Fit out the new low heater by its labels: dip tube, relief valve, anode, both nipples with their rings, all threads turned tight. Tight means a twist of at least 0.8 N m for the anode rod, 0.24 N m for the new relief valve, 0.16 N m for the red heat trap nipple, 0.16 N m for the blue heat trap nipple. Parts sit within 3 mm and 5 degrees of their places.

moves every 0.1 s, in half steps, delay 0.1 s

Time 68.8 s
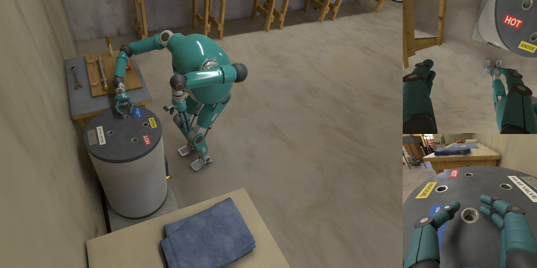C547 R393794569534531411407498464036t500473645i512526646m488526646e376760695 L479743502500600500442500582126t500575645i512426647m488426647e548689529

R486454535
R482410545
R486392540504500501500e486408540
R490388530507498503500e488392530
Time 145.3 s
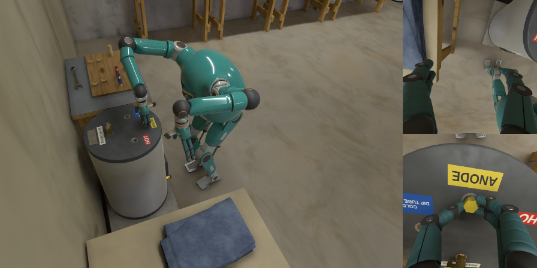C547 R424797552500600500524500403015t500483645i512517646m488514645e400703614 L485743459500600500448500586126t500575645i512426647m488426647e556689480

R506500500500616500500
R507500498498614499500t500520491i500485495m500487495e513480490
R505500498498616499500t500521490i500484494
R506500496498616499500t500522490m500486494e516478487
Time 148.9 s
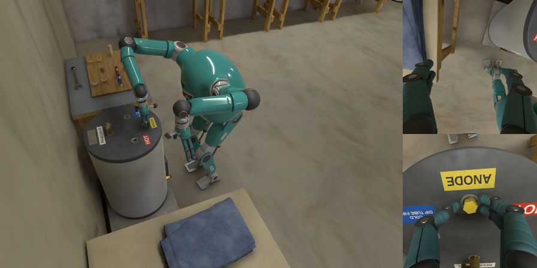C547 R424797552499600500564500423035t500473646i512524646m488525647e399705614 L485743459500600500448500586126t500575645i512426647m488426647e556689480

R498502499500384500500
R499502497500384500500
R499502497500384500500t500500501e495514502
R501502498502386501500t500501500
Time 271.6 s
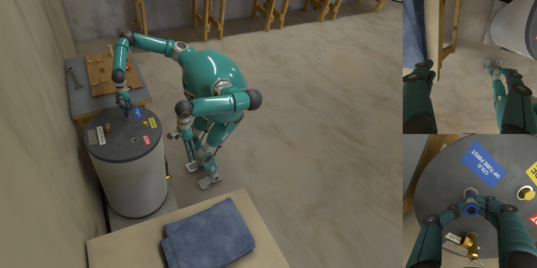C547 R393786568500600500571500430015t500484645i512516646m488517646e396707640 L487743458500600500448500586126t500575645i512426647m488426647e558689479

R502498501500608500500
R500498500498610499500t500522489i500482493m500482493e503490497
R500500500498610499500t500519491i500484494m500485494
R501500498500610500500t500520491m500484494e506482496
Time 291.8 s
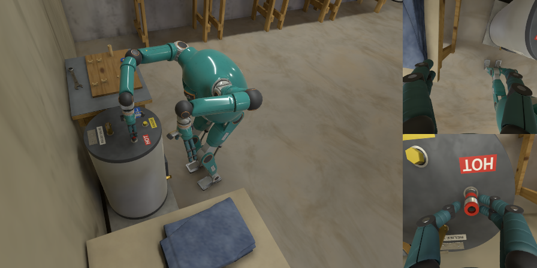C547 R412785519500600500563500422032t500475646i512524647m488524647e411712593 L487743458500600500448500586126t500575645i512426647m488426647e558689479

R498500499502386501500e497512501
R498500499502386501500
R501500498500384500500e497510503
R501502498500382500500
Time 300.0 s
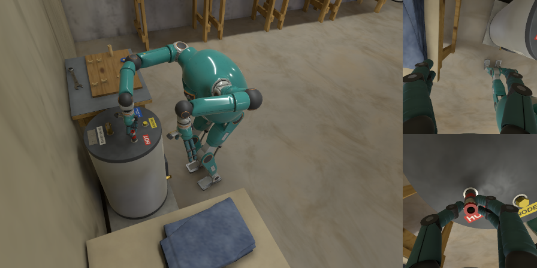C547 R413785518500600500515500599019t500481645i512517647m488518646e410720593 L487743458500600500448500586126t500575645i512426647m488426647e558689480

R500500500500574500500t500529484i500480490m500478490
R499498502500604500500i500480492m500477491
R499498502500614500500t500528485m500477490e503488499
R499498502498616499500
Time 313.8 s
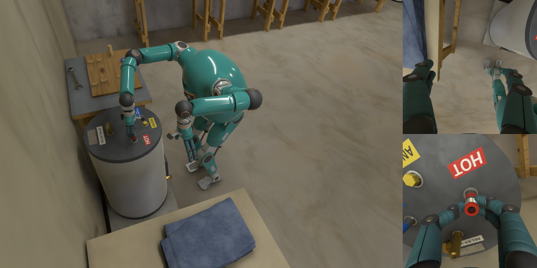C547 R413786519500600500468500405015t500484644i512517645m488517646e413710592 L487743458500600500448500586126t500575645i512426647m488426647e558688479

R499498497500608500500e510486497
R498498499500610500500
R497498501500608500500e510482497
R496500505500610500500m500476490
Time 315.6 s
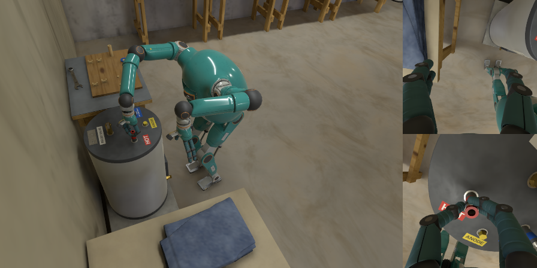C547 R413786517500600499416501555014t500483644i512505643m488523647e418703589 L487744457500600500448500586126t500575645i512426647m488426647e558689479

Rt500488501i500523503m500505500
Rt500491501i500528503m500502499
Ri500525503
R499500502i500510501
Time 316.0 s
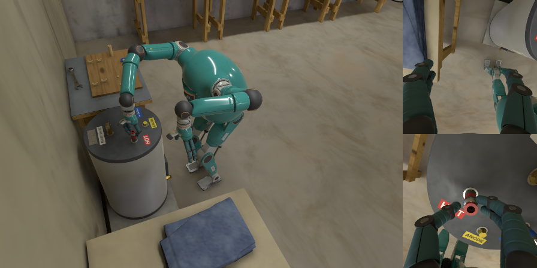C547 R414786520500600500416500555037t500473645i512527645m488528647e418702590 L487743458500600500448500586126t500575645i512426647m488426647e558689480

Ri500498501
Ri500493500
hold
Ri500497500
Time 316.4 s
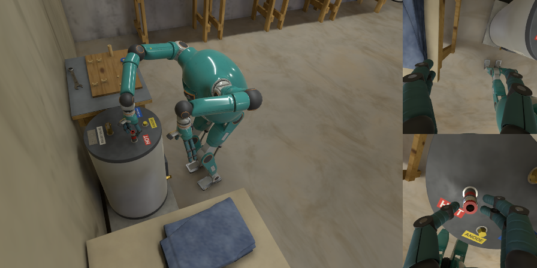C547 R413786519500600500416500555039t500472645i512529646m488527646e418702590 L487743458500600500448500586126t500575645i512426647m488426647e558689479

hold
R500494500t500490500i500509500m500509500
R500484500t500483500i500517500m500517500
R500462500
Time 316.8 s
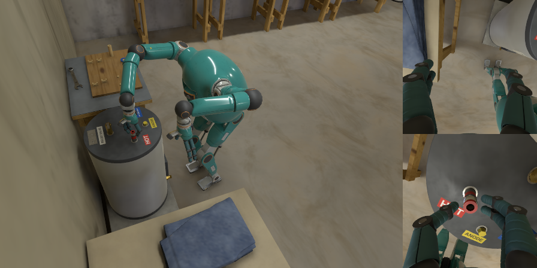C547 R413783520500600500416500554059t500461645i512537647m488537647e418702590 L487743458500600500448500586126t500575645i512426647m488426647e558689479

R500436500i500510500
R499432508t500496500
R497452525e499462523
R489474549
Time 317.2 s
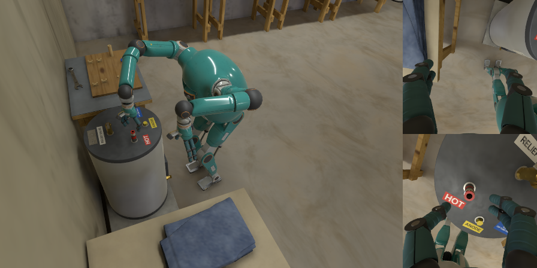C547 R413771523500600500416500554071t500455645i512543647m488544646e418694594 L487743458500600500448500586126t500575645i512426647m488426647e558689479

R480490582
R474500608500502500500
R472500618e466464607
R473500623500508500500e474468608
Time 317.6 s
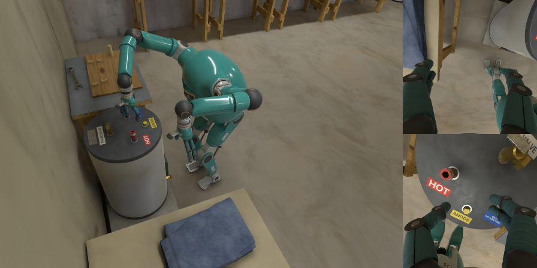C547 R408771543500600499417500555071t500455645i512544647m488544646e411686614 L487743458500600500448500586126t500575645i512426647m488426647e558689479

R473500623503518499500e474484614
R471500622503524499500e474500619
R470502624501528498500e478512625
R471500622500530500500e487522626
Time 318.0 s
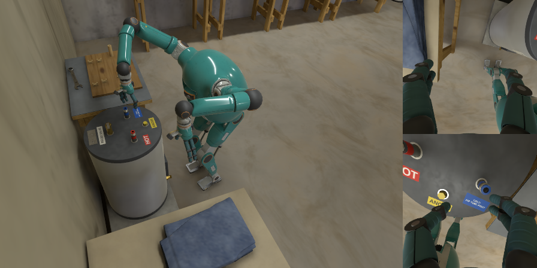C547 R401770574500600499429501571071t500455645i512544647m488544646e405685641 L487743458500600500448500586126t500575645i512426647m488426647e559689479

R472502624502530501500e496530630
R473500623503528499500e505536627
R471500622503528499500e518536621
R471500622500530500500e529544621
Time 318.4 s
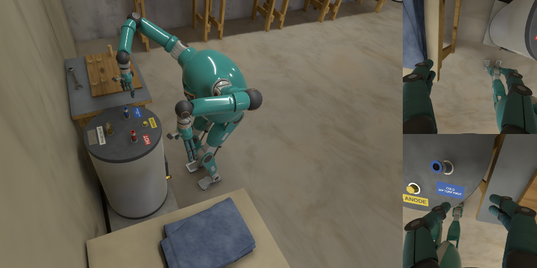C547 R396770598500600500444500583071t500455645i512544647m488544646e407693670 L487743458500600500448500586126t500575645i512426647m488426647e559689479

R473500623500530500500e537554618
R470500624502530501500e547550609
R471500622503528499500
R474500621503528499500
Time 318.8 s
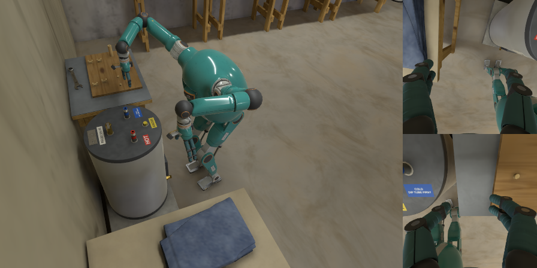C547 R389770628500600500467501594072t500455645i512544647m488544646e417704694 L487743458500600500448500586126t500575645i512426647m488426647e559688479

R472502624502530501500
R470502624500530500500e564554566
R470500624500528500500e560552554
R472500620502528501500e556544544
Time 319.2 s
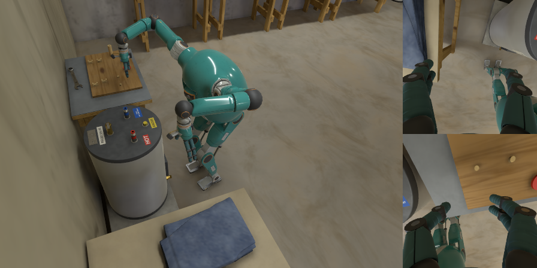C547 R383770656500600499488501599072t500455645i512544647m488544646e432716710 L487743458500600500448500586126t500575645i512426647m488426647e558689479

R474500621502528501500e549534533
R473500623503530499500e545526527
R473500623503530499500e539508520
R473514616500528500500e531500514
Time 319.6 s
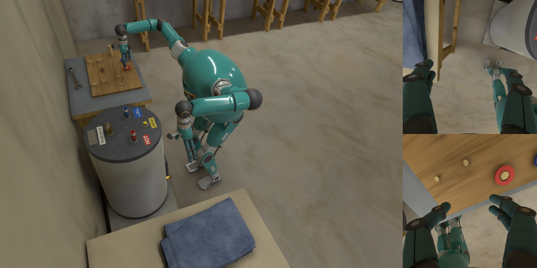C547 R377770680500600500509500600072t500455645i512544647m488544646e442721716 L487743458500600500448500586126t500575645i512426647m488426647e559688479

R475536606502526501500
R480540582502522501500
R489526549502516501500
R494510521502508501500
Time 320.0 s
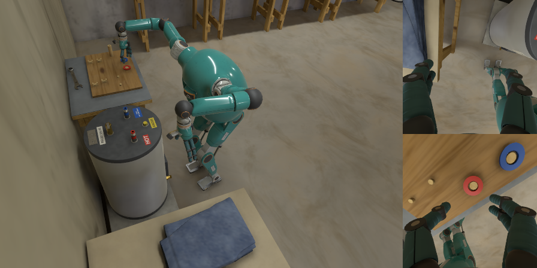C547 R373777698501600500525500597072t500455645i512544647m488544646e445721718 L487743458500600500448500586126t500575645i512426647m488426647e558688480

hold
hold
R500500500
hold
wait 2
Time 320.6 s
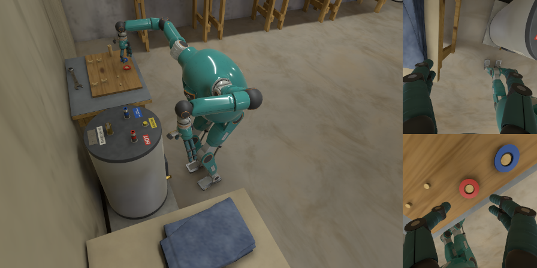C547 R373778699500600500526500597072t500455645i512544647m488544646e445721717 L487743458500600500448500586126t500575645i512426647m488426647e558688480

R496504500
R488510502
R486524503
R486538503
R491548501e491508496
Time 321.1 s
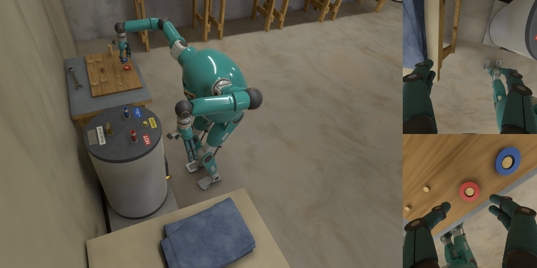C547 R370783699501600500526500597072t500455645i512544647m488544646e443720716 L487743458500600500448500586126t500575645i512426647m488426647e558688480

R496554500499502502500
R499552502
R500542500
R500528500
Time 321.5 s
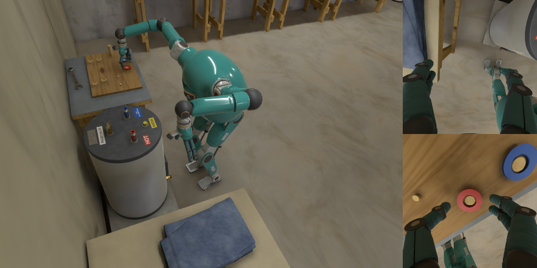C547 R370793700500600500527500596072t500455645i512544647m488544646e441721716 L487743458500600500448500586126t500575645i512426647m488426647e558688479

R500514500
hold
hold
R500500500t500505500i500496500m500496500
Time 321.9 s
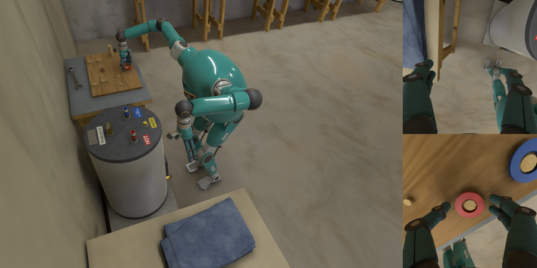C547 R370796700500600500527500596071t500456645i512543647m488544646e441721716 L487743458500600500448500586126t500575645i512426647m488426647e558688479

Rt500512500i500488500m500488500
Rt500512500i500488500m500488500
Rt500512500i500488500m500488500
Rt500501500i500499500m500499500
Rt500504499i500498499m500496499
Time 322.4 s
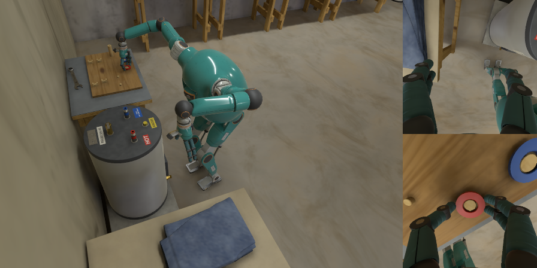C547 R370796700500600500527500596049t500466646i512532647m488534647e441721716 L487743458500600500448500586126t500575645i512426647m488426647e558688479

Rt500510498i500495499m500492499
Rt500513497i500491498m500490498
hold
Rt500513497i500490498m500488498
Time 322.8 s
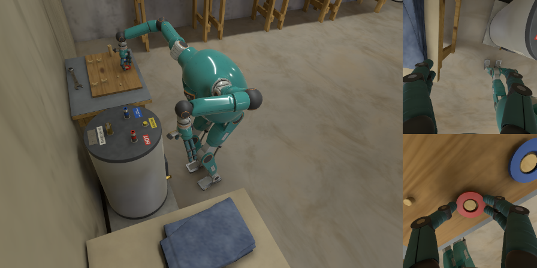C547 R370796699500600500527500596047t500468645i512531646m488533646e441721716 L487743458500600500448500586126t500575645i512426647m488426647e558688479

hold
hold
R500496500500496500500
R500488500500492500500
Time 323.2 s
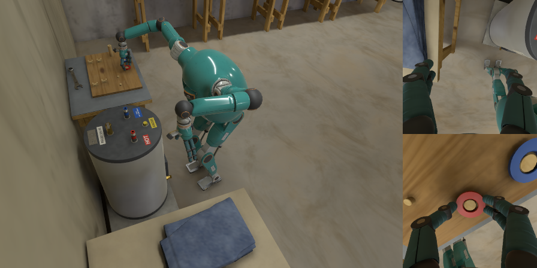C547 R370795700500600500525500597046t500468645i512530646m488532646e441721716 L487743458500600500448500586126t500575645i512426647m488426647e558688479

R500472500500488500500
R501458498500484500500
R503448493500480500500
R505442483501478498500e504502501
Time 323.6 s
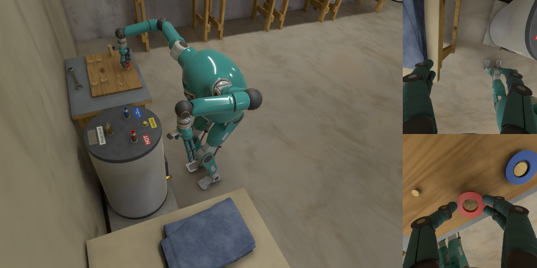C547 R370785698500600500512500599046t500468645i512530646m488532646e443720716 L487743458500600500448500586126t500575645i512426647m488426647e558688479

R510440454501478498500e498504499
R518446423500480500500
R523462399500480500500
R525478387500480500500
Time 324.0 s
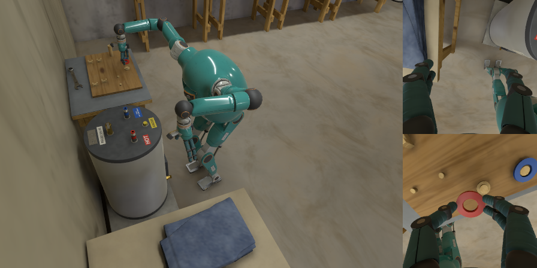C547 R374775680500600500496500600046t500468645i512530646m488532646e441720716 L487743458500600500448500586126t500575645i512426647m488426647e558688479

R528490382500478500500e468488483
R528498382499478497500
R528500382498480499500
R528500382498480499500
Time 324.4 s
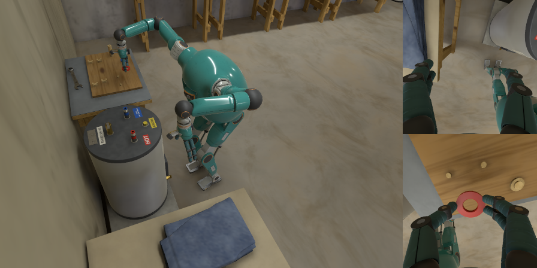C547 R380774658500600501482499598046t500468645i512530646m488532646e432715710 L487743458500600500448500586126t500575645i512426647m488426647e558689480

R528498380498478499500
R528498382498480499500
R528500382498480499500
R527500384500480500500e440458423
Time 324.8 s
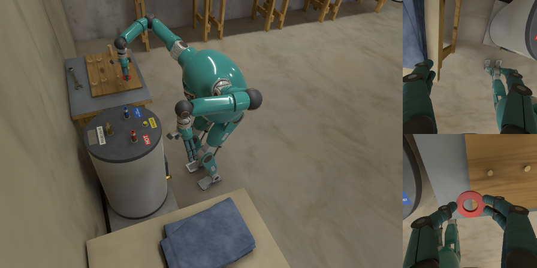C547 R387774628500600500464500593046t500468645i512530646m488532646e419707697 L487743458500600500448500586126t500575645i512426647m488426647e558689480

R527500384500480500500e444456413
R528498382498478499500e448460404
R528500382498478499500e454466400
R527500384498480499500e461470392
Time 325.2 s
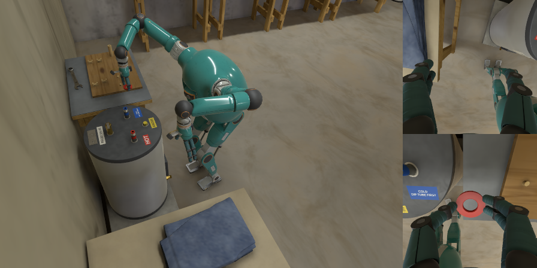C547 R392774605500600500451500587046t500468645i512530646m488532646e407698676 L487743458500600500448500586126t500575645i512426647m488426647e558689480

R528498382500480500500
R528498382499478502500
R528500382497478501500
R528500382498480499500e491494387
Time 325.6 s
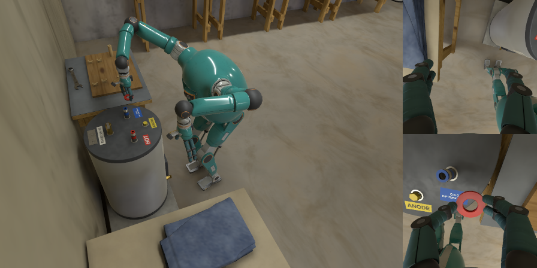C547 R398774579500600500438500578046t500468645i512530646m488532646e401694651 L487743458500600500448500586126t500575645i512426647m488426647e558689480

R528500382498480499500e499498383
R527500384500478500500e506506388
R529500384500478500500e514510389
R527498384497480501500e521514392
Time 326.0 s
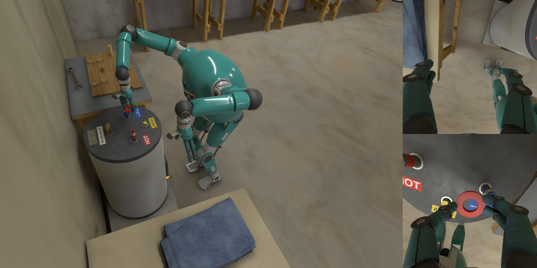C547 R404774553501600501426500567046t500468645i512530646m488532646e402695624 L487743458500600500448500586126t500575645i512426647m488426647e558689480

R528498382497480501500e528522393
R528502386500480500500e536528394
R524506396500480500500e542530400
R522508407497480501500
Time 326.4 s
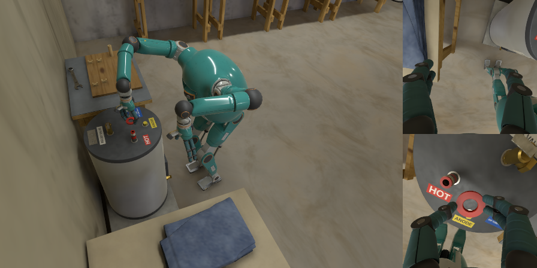C547 R410775528501600501416500555046t500468645i512530646m488532646e410701600 L487743458500600500448500586126t500575645i512426647m488426647e558688480

R514506439497486501500
R506502470499492502500
hold
R501500498
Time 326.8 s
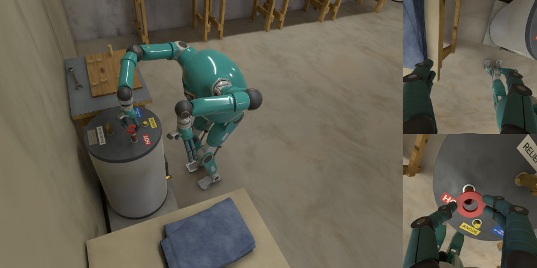C547 R412776519500600500413500548046t500468645i512530646m488532646e415705592 L487743458500600500448500586126t500575645i512426647m488426647e558688480

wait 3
R500500500
R501502498
R503504499
R503506499
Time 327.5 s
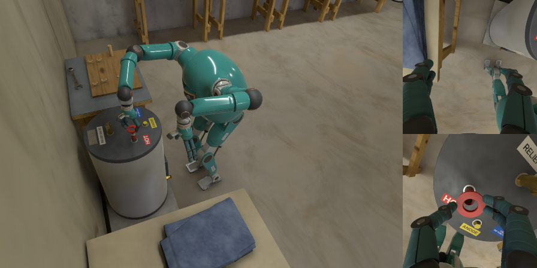C547 R413776518500600500413500549046t500468645i512530646m488532646e415705592 L487743458500600500448500586126t500575645i512426647m488426647e558688479

R503510499
R501514498
R500518500
R500520500
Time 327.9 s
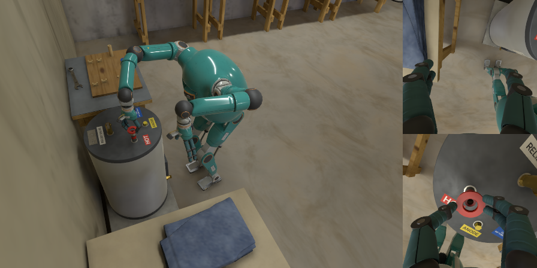C547 R413778518500600500413500549046t500468645i512530646m488532646e414707592 L487743458500600500448500586126t500575645i512426647m488426647e558688479

R500520500
R500522500
R500528500
R500534500
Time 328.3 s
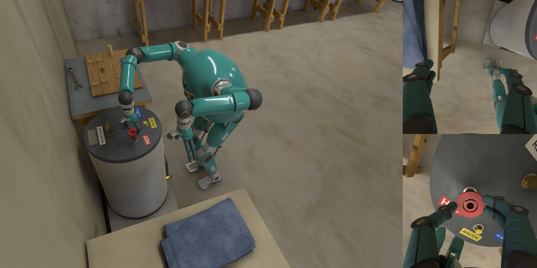C547 R413783518500600500413500549046t500468645i512530646m488532646e414709591 L487743458500600500448500586126t500575645i512426647m488426647e558688479

R500540500
R500542500
R498540499e500518494
R498534499e502512494
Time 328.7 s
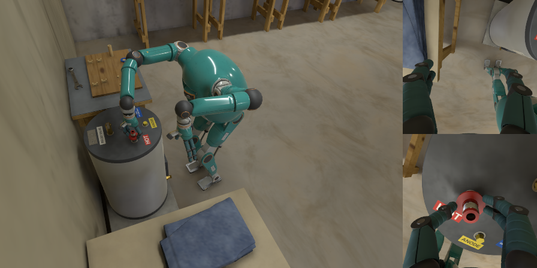C547 R413793518500600500413500549046t500468645i512530646m488532646e413714590 L487743458500600500448500586126t500575645i512426647m488426647e558689479

R500522500
R500510500t500510498i500493499m500491499
R500504500t500503500i500498500m500497500
Rt500499500i500501500m500501500
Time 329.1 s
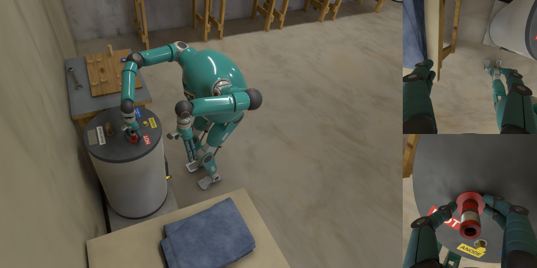C547 R413796518500600500413500549047t500468645i512530646m488533647e413716590 L487743458500600500448500586126t500575645i512426647m488426647e558689479

Rt500498500i500502500m500502500
Rt500497500i500503500m500503500
Rt500496500i500504500m500504500
Rt500494500i500507500m500505500
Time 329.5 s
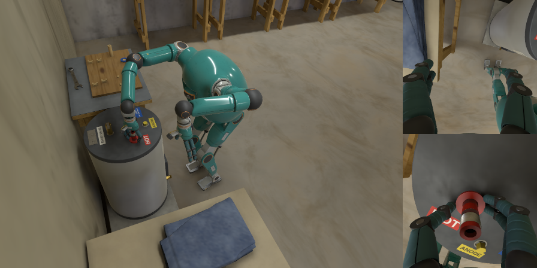C547 R413797518500600500413500549053t500464645i512533646m488536647e413716590 L487743458500600500448500586126t500575645i512426647m488426647e558689479

hold
Ri500505500m500503500
hold
hold
